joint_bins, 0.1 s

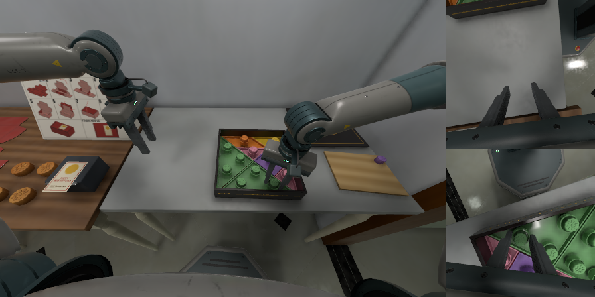R joints 109 37 -111 141 -88 73 -57, 393 -151 829, 0 0 -100, 39 92 0, 39. L joints 117 57 -104 130 -73 88 -18, 451 276 931, 0 0 -100, -100 -3 0, 49. Torso joints 567. Base. Camera 133 6 1289, 66 5 -75, 7 -100 0

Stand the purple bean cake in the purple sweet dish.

131 129 129 128 132 128 125 79 128 128 128 128 128 128 128 98 128 128 128 128
